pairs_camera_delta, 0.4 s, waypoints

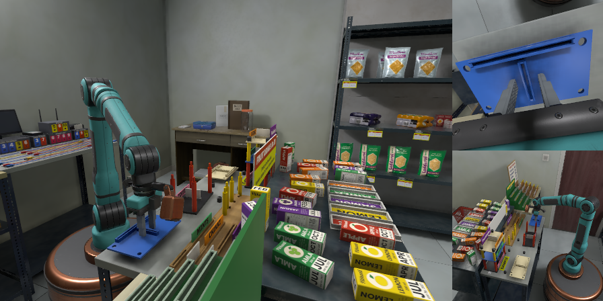R -247 245 768, -1 97 24, 35 -22 91, 37. Base. Camera 458, 1 -97 -24

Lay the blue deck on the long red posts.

position x=+0 y=+1 z=+0 grip=-36 | base forward=+0 left=+0 turn_left=+0.0
